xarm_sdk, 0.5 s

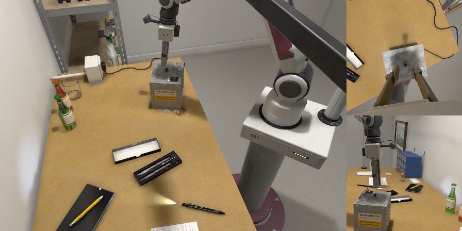R 62 -526 990, 2 -12 -99, -89 -45 4, 34. Camera 871 48 1629, -59 -39 -71, -54 84 -2
arm.set_servo_cartesian([62.3, -526.4, 990.4, 177.8, -6.6, -62.9])
arm.set_gripper_position(201)

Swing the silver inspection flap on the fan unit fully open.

arm.set_servo_cartesian([59.1, -527.0, 975.3, 178.0, -5.3, -63.9])
